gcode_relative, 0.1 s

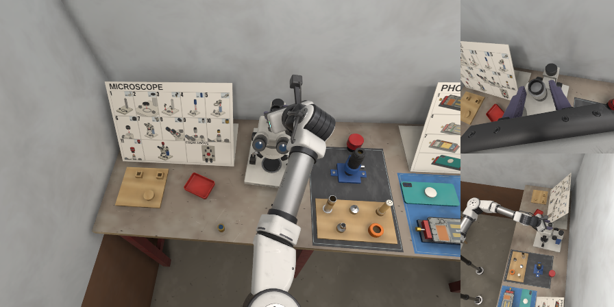R 892 180 286, 74 12 -66, 17 -99 0, 47. Base. Camera 391 339 924, 53 -1 -85, -16 -98 -8

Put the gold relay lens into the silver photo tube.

G91 G1 X-7.2 Y-0.7 Z13.9
